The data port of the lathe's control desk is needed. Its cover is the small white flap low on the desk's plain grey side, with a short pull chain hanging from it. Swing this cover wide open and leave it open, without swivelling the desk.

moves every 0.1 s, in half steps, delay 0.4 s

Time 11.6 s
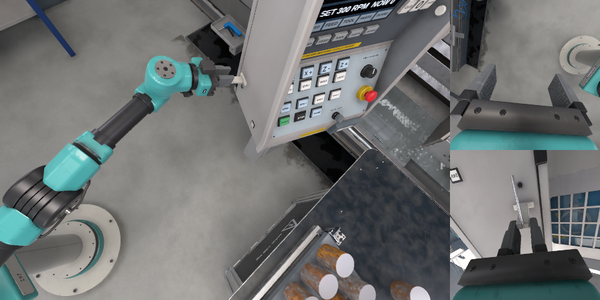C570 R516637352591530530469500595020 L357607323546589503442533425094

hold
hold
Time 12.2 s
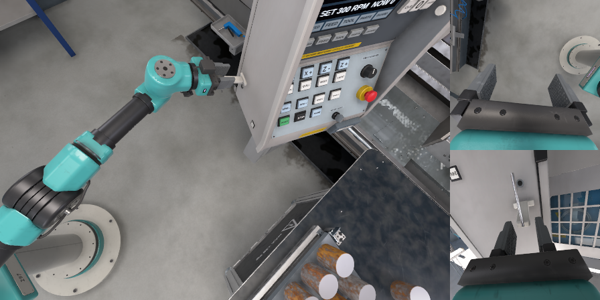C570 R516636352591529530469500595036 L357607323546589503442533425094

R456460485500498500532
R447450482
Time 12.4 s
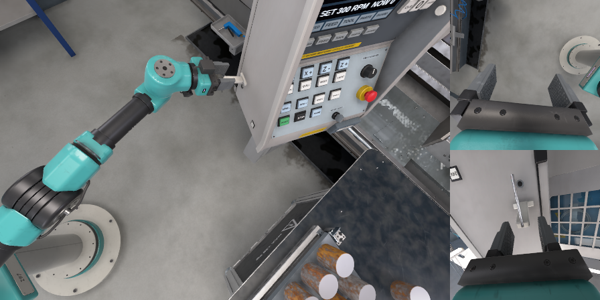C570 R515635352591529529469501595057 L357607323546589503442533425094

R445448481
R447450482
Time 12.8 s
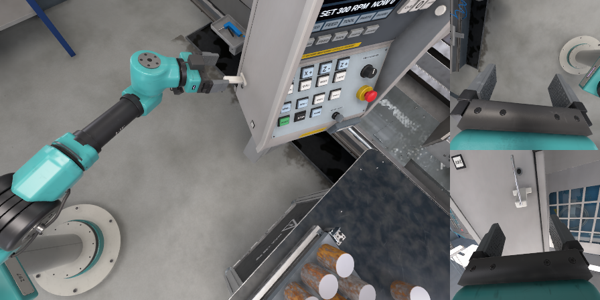C570 R506627349591529530469500595089 L357607323546589503442533425094

R478478491
R491490496
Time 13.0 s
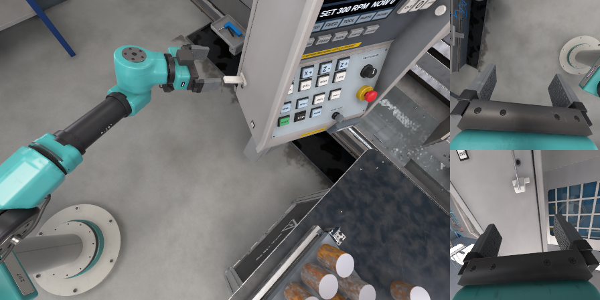C570 R499620347591529530468500595094 L357607323546589503442533425094

hold
hold
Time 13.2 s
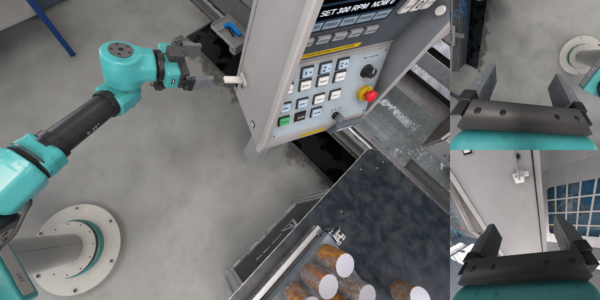C570 R496618346591529530468500595094 L357607323546589503442533425094

hold
hold
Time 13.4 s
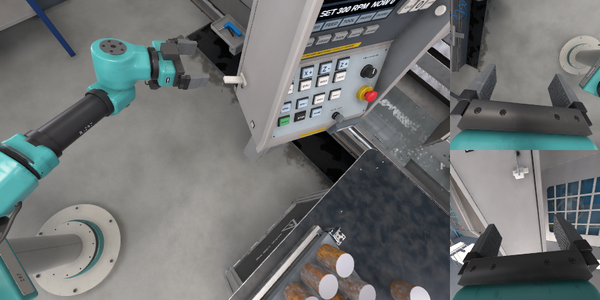C570 R495616345591529530468500595094 L357607323546589503442533425094

hold
R500502500
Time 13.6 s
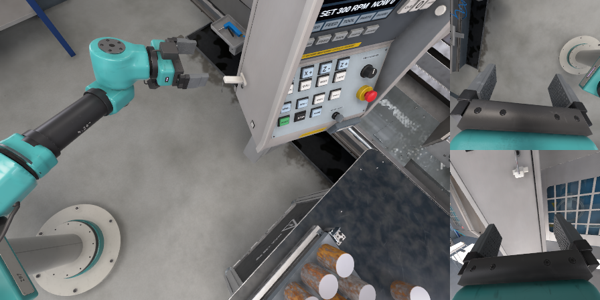C570 R495616345591529530468500595094 L357607323546589503442533425094

hold
hold
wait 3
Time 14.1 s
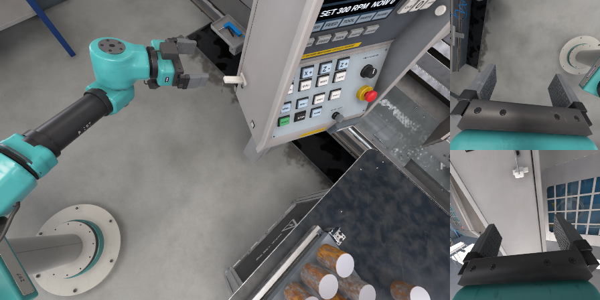C570 R495617345591529530468500595094 L357607323546589503442533425094

hold
hold
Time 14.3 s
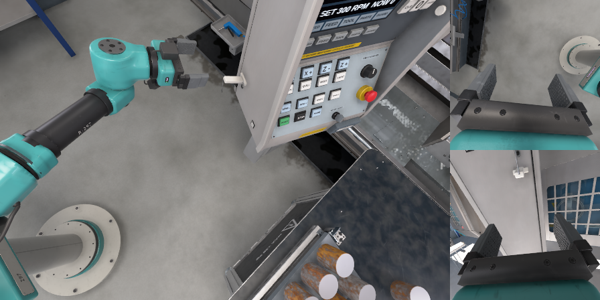C570 R495617345591529530468500595094 L357607323546589503442533425094

hold
hold
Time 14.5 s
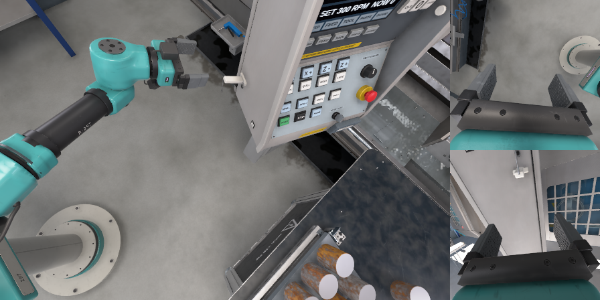C570 R495617345591529530468500595094 L357607323546589503442533425094

hold
hold
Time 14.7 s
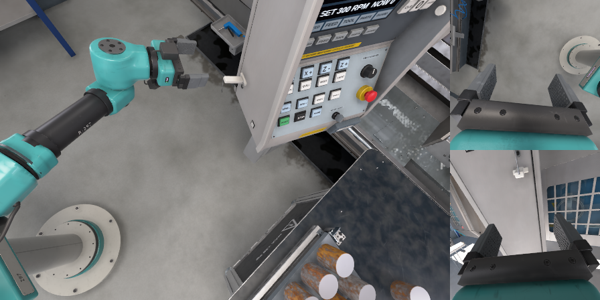C570 R495617345591529530468500595094 L357607323546589503442533425094

done
